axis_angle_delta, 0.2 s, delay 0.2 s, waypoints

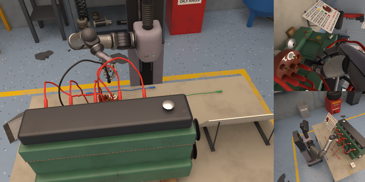R 494 -248 342, 61 -19 -77, 26 96 -3, 8, tips 14 36 103, 18 56 106, 5 57 107, -9 32 49. Base. Camera 1331 -174 1102, -69 5 -72, 11 99 -4

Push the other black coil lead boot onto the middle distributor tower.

position: 6.2 -0.8 -2.7; rotation: -0.76 -0.60 -0.26 0.1; gripper: 0.0; thumb: 0.1 1.8 -0.9; index: -0.1 -1.0 -0.3; middle: 0.0 -1.1 -0.4; ring: 0.0 0.1 0.2
base: 0.0 0.1 0.0
